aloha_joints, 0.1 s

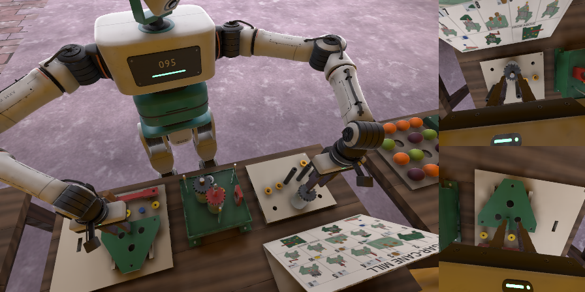R joints 83 58 -98 106 -98 77 -125, 436 -283 73, 0 0 -100, -10 -100 0, 28. L joints 98 50 -103 75 96 -85 19, 543 359 166, 0 1 -100, -11 -99 -1, 32. Torso joints 386. Base. Camera 688 -46 760, -54 22 -81, 35 94 2
[1.709, 0.869, -1.799, 1.317, 1.684, -1.479, 0.324, 0.25, 1.442, 1.007, -1.711, 1.848, -1.706, 1.348, -2.183, 0.22, 0.386, 0.000, 0.000, 0.000]

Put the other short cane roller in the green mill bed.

[1.675, 0.870, -1.796, 1.318, 1.671, -1.442, 0.273, 0.25, 1.442, 1.007, -1.711, 1.848, -1.706, 1.349, -2.184, 0.22, 0.386, 0.000, 0.000, 0.000]
